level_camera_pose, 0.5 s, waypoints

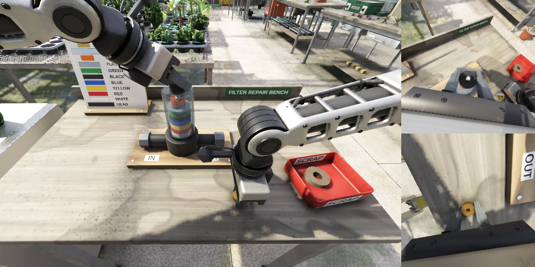R 91 379 186, 0 100 0, -3 0 100, 29. L -48 172 350, 49 71 50, 71 0 -70, 35. Base. Head 0 43. Camera 391, 0 69 73, 100 0 0
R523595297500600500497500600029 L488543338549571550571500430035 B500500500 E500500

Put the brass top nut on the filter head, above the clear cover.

R523590297500600500486500599020 L488544337549571550571500430065
